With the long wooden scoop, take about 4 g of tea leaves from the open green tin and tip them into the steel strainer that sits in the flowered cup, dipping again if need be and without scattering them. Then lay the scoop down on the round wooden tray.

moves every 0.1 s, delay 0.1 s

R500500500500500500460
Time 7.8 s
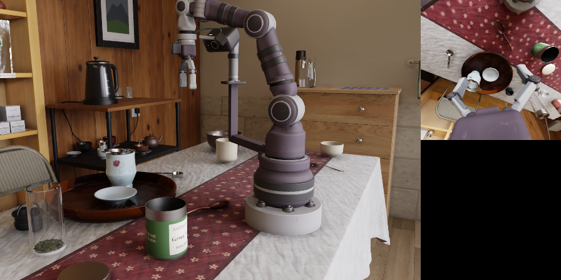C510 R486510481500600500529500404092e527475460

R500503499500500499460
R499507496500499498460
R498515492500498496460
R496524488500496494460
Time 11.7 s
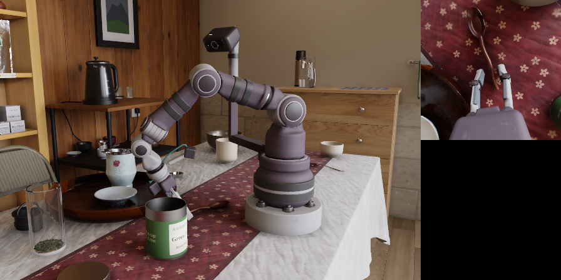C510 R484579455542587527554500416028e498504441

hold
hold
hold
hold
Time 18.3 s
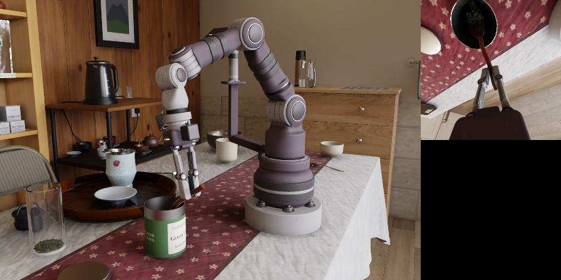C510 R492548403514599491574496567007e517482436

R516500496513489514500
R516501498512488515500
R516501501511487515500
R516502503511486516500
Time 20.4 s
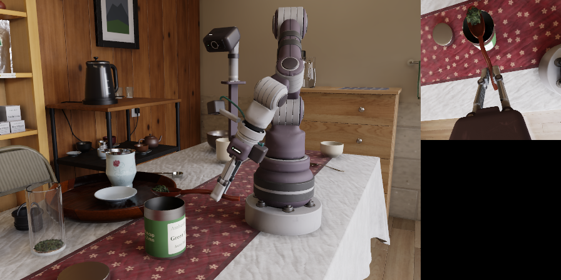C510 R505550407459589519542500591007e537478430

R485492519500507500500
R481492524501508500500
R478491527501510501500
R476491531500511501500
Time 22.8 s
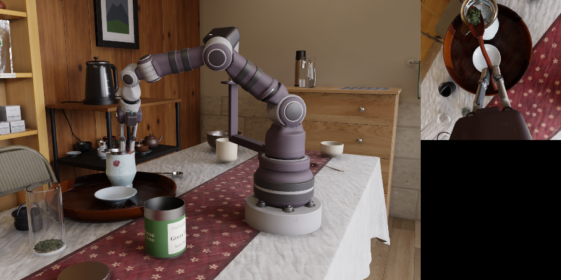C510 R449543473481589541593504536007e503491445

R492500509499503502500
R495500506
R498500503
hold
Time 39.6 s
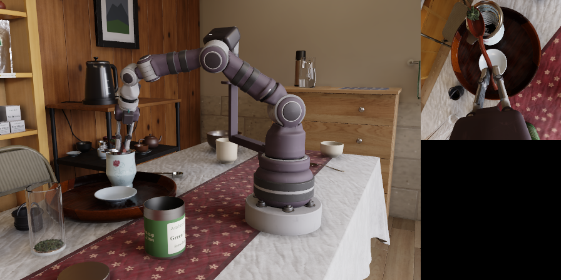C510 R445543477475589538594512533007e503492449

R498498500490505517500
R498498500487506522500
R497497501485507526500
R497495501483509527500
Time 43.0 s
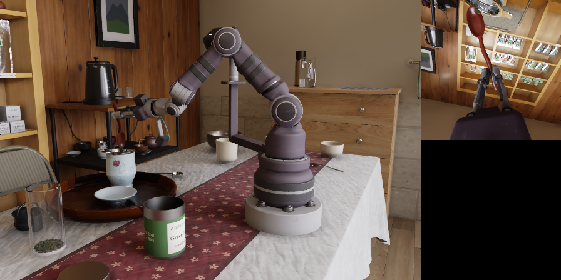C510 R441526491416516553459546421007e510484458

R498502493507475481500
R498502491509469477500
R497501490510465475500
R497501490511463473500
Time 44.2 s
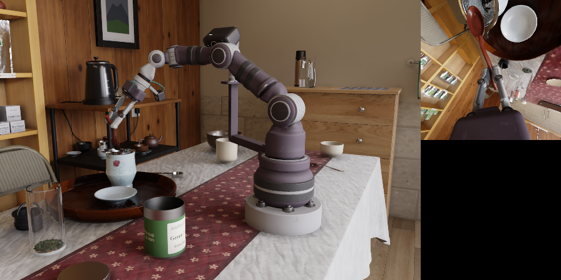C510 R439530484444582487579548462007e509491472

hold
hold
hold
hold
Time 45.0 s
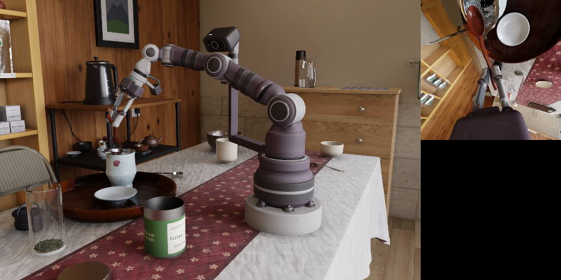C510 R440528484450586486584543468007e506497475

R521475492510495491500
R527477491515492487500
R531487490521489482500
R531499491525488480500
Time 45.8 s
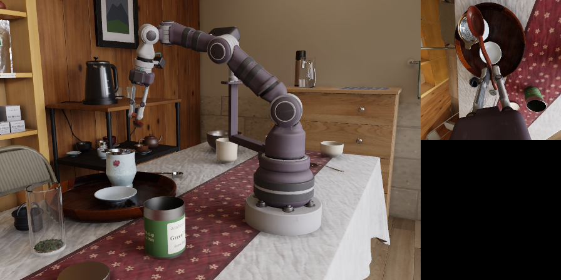C510 R455525479479596518598521500007e508487462

R513532497513495492500
R512532498512496494500e494509453
R511534498512496495500
R511542499512496495500
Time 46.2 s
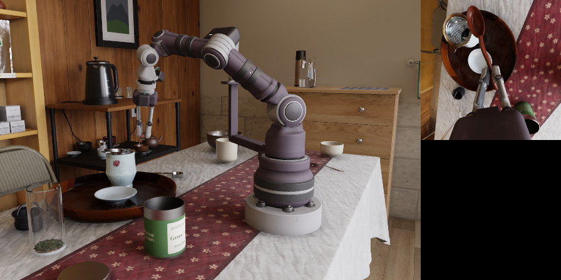C510 R459537478487594531599511509007e505489448

R510550499512496496500
R508555500510497497500
R505555500508498499500
R503553500506499500500
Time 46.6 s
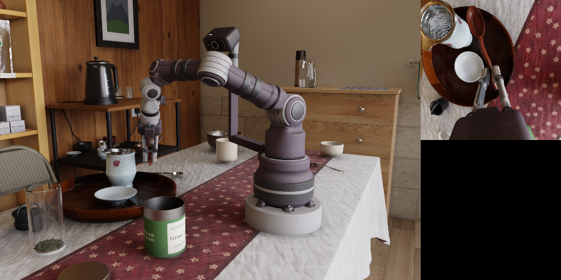C510 R462554477490590542599505514007e503498434

R502549500505499501500
R501543500
R500535500502500500500
R500525499
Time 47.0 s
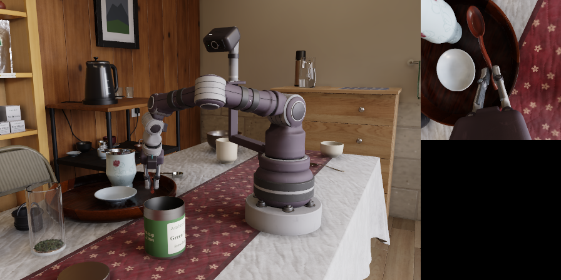C510 R463570478489588547599505515007e500509430

R500517499
R500510500
R500506500
hold
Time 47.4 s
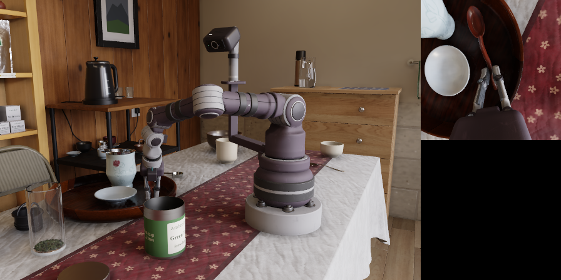C510 R463576477489587547599504515007e499513430

hold
R500500500500500500500
hold
hold
R500500500500500500520
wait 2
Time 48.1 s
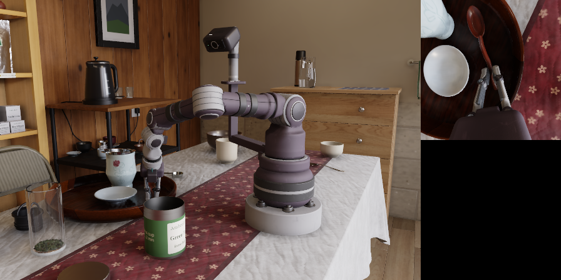C510 R463576477489587548599504515007e499514430

hold
hold
hold
hold
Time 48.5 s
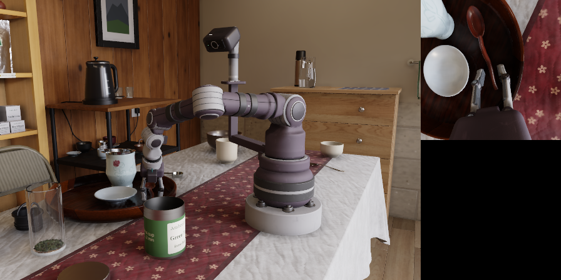C510 R463576477489587548599504515028e499514430

hold
R500499500
R500495500
R500488500
R500479500
R500470500
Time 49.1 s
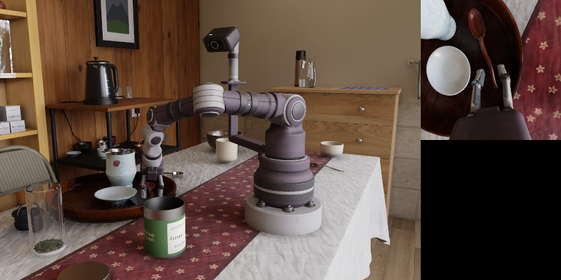C510 R463574477489587548599504515028e500513430

R500462500
R500456500500500500540e508478499
R500453499500500500540
R501451498500500500540
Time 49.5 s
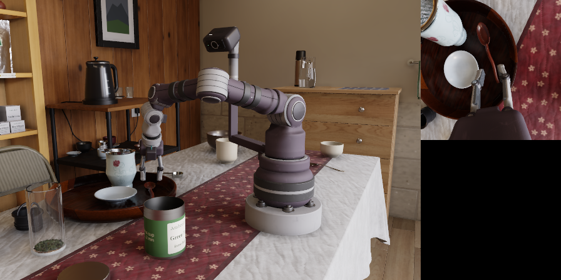C510 R463561477489587548599504515028e502506429

R501449496500500500540
R501450495500500500540
R501454495500500500540
R501460495501500500539
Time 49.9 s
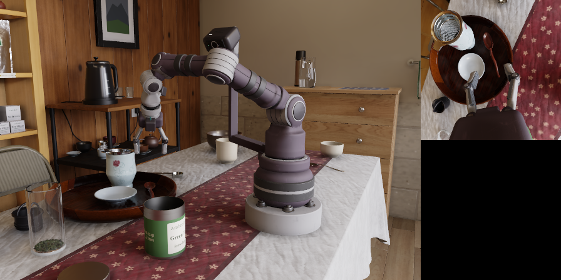C510 R463544476489587547599505515057e505497431

R501470496
R501479497
hold
hold
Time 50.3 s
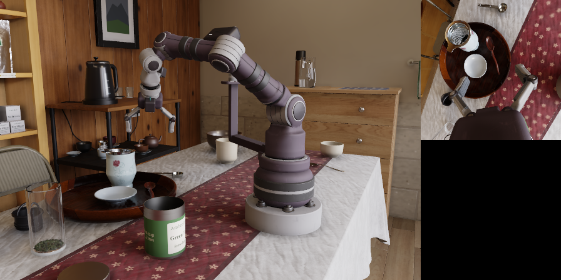C510 R463534474488587548599505516091e508491433

R500499500
hold
hold
hold
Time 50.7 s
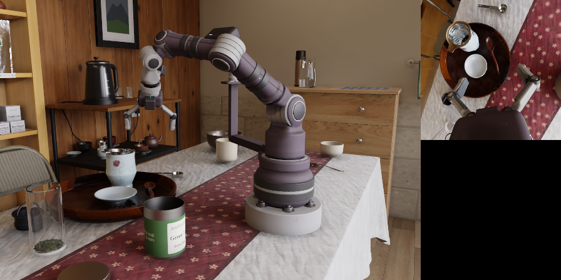C510 R463533474489587548599504515092e509491433

hold
hold
hold
hold
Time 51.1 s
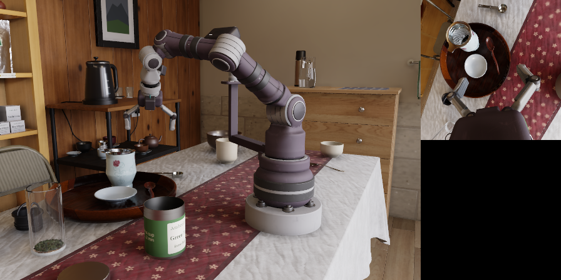C510 R463533474488587548599505515092e509491433

done
